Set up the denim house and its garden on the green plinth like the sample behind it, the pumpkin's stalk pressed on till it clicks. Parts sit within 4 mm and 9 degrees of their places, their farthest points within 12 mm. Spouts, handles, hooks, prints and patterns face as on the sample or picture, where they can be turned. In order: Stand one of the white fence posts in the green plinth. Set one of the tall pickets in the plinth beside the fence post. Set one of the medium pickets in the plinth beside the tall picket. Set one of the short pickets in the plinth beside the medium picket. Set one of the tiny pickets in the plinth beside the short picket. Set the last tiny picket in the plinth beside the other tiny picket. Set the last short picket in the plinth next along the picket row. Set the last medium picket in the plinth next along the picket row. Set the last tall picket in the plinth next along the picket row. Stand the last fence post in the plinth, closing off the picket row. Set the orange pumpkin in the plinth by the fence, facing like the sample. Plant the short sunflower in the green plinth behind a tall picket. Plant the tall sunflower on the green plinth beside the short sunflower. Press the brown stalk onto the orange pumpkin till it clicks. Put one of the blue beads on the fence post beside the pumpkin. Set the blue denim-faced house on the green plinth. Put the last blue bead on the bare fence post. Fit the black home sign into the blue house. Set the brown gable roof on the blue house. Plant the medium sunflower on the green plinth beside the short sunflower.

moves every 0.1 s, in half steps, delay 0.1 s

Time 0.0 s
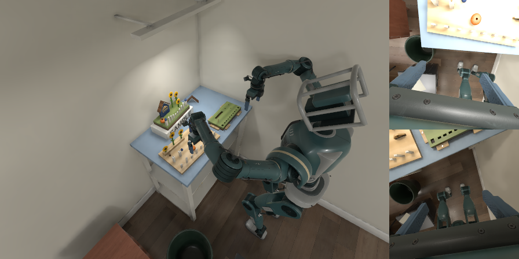C548 R581690466500600500572500570110e650645495 L499707403500600499572501570110e525642333

hold
B501500503
B503501511
B507502521
B510503532
B513503542
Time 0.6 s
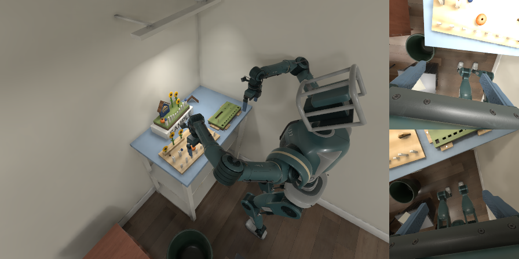C548 R574690464500600500568500574110e641645496 L495707396500600499567501574110e525642328

B516504552
B519505560
B520506566
B522507571
B523507576
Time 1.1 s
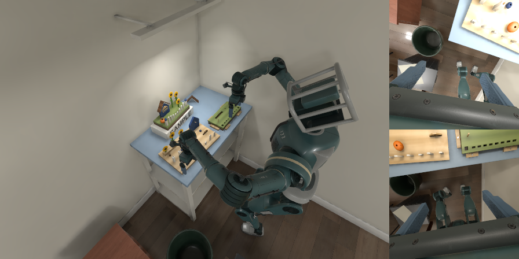C548 R547690451501600500549500587110e605645498 L486707368500600499549501587110e531642308

B524508579
B525508580
B525508579
B524507578
B522507575
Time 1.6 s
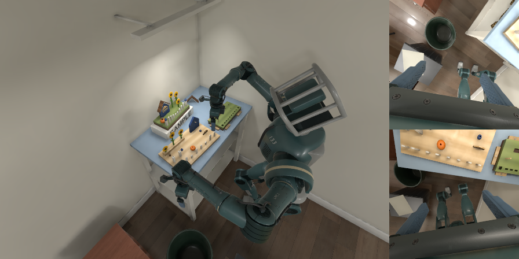C548 R518690426501600500521500598110e560645488 L484707328500600500521500598110e544642285

B521506570
B519506563
B517505556
B515504548
B512503538
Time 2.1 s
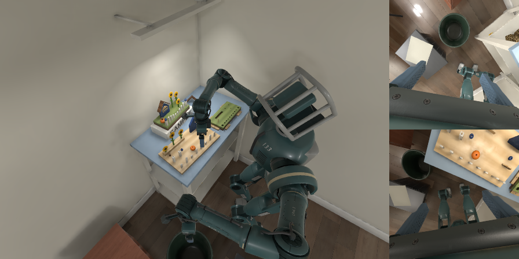C548 R501690402501600500498500600110e528645472 L491707299500600500498500600110e559642270

B509502528
B505501518
hold
hold
hold
